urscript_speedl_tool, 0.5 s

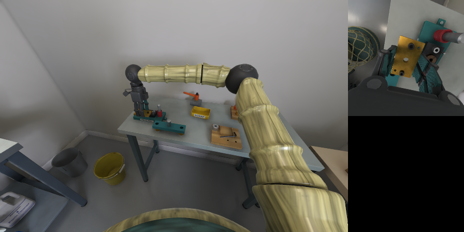R -196 422 585, 0 100 1, 23 -1 97, 54. Camera 1385, 0 62 79, 100 0 0

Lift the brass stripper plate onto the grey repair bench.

speedl(in_tool([0.000, -0.043, 0.137, 0.00, 0.00, 0.00]), a=5)
rq_move(155)
